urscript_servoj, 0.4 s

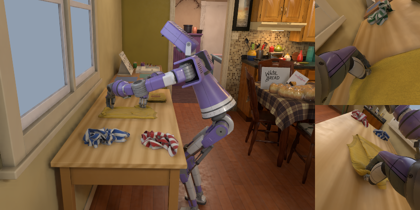R joints 89 38 -78 100 94 -55 -46, 442 -8 813, -1 9 -100, -11 99 9, 1, tips 16 41 121, 21 58 124, 4 58 123, -13 56 121. L joints 97 31 -76 62 88 -44 -24, 665 120 814, 4 -4 -100, -69 72 -6, 0, tips 16 -42 122, 21 -57 125, 4 -57 124, -12 -53 121. Torso joints 391. Base. Camera -322 1801 1450, 33 -90 -30, -94 -35 2
servoj([1.5531, 0.6628, -1.3577, 1.7451, 1.6459, -0.9548, -0.8065]) # right
rq_move(251) # right
set_thumb([0.016, 0.041, 0.121]) # right
set_index([0.021, 0.058, 0.124]) # right
set_middle([0.004, 0.058, 0.123]) # right
set_ring([-0.013, 0.056, 0.121]) # right
servoj([1.6847, 0.5444, -1.3310, 1.0794, 1.5303, -0.7713, -0.4222]) # left
rq_move(255) # left
set_thumb([0.016, -0.042, 0.122]) # left
set_index([0.021, -0.057, 0.125]) # left
set_middle([0.004, -0.057, 0.124]) # left
set_ring([-0.012, -0.053, 0.121]) # left
set_torso([0.391])
set_base([0.000, 0.000, 0.0000])

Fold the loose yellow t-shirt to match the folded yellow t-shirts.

servoj([1.5990, 0.6416, -1.3631, 1.7725, 1.6240, -1.0017, -0.7372]) # right
rq_move(255) # right
set_thumb([0.016, 0.049, 0.119]) # right
set_index([0.020, 0.051, 0.122]) # right
set_middle([0.004, 0.056, 0.123]) # right
set_ring([-0.013, 0.055, 0.121]) # right
servoj([1.6704, 0.5812, -1.3047, 1.1194, 1.5563, -0.7630, -0.4624]) # left
set_thumb([0.017, -0.052, 0.119]) # left
set_index([0.020, -0.048, 0.122]) # left
set_middle([0.004, -0.053, 0.123]) # left
set_base([0.000, 0.000, -0.0001])
